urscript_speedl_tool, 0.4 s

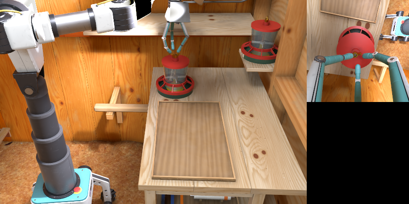R 81 623 1335, -1 100 0, -92 -1 39, 29, tips 0 -21 199, 18 11 200, -18 10 200. Base. Camera 840, -1 57 82, 100 2 0

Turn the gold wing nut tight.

speedl(in_tool([0.002, 0.001, 0.008, 0.01, -0.01, -1.93]), a=5)
rq_move(213)
set_thumb([0.000, 0.000, 0.000])
set_index([0.000, 0.000, 0.000])
set_middle([0.000, 0.000, 0.000])
set_base([0.000, 0.000, 0.000])
